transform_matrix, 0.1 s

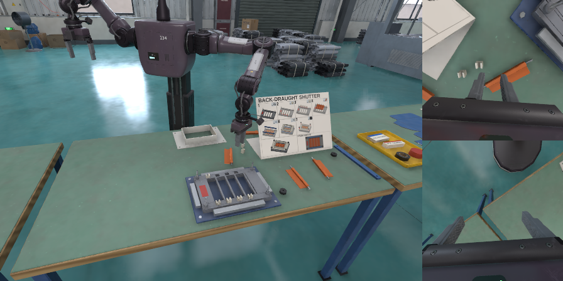R 344 -298 1212, 0 0 -100, 0 100 0, 110. L 338 493 877, 0 1 -100, 91 -42 -1, 29. Base. Camera 1229 582 1449, -81 -21 -54, -27 96 3
right matrix: -1.000 0.000 -0.002 0.344 0.000 1.000 0.003 -0.298 0.002 0.003 -1.000 1.212; gripper: 0.110
left matrix: 0.422 0.907 -0.005 0.338 0.907 -0.422 0.006 0.493 0.004 -0.007 -1.000 0.877; gripper: 0.029
base: 0.000 0.000 0.000

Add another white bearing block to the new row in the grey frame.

right matrix: -1.000 0.000 -0.002 0.344 0.000 1.000 0.000 -0.296 0.002 0.000 -1.000 1.212
left matrix: 0.422 0.907 -0.005 0.338 0.907 -0.422 0.005 0.494 0.002 -0.007 -1.000 0.877
base: 0.002 -0.017 0.016
